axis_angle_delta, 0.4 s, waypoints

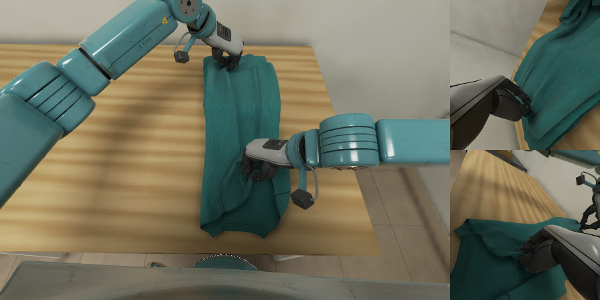R 355 -57 834, -15 6 -99, 67 74 -6, 0, tips 17 47 121, 22 58 126, 3 50 123. L 667 29 892, 38 12 -92, -14 99 7, 0, tips 16 -52 120, 22 -59 126, 2 -51 123. Base. Camera 168 3 1268, 51 2 -86, 5 -100 0

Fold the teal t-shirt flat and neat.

right position: -0.1 1.7 2.7; rotation: 0.02 -1.00 -0.01 0.5; thumb: 0.4 2.9 -1.8; index: -0.3 -2.7 -1.4; middle: 0.2 -0.8 -0.5
left position: 0.0 0.7 1.3; rotation: -1.00 0.00 0.02 0.5; thumb: 0.5 -2.5 -1.6; index: -0.4 2.9 -1.5; middle: 0.2 0.9 -0.5
